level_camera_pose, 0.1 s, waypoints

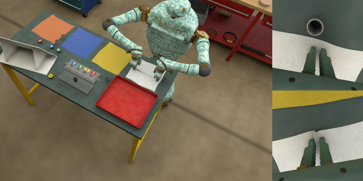R 114 1408 1066, 0 100 1, 47 -1 88, 10. L 299 1408 965, 1 100 0, -45 1 -89, 9. Base. Camera 2271, 8 85 52, 100 -9 0
R529852516500600501547499588010 L575852491501600500455501411009 B500500500

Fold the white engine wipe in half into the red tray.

R529853517501600501546498589007 L575853492502600502455502411006 B500501500
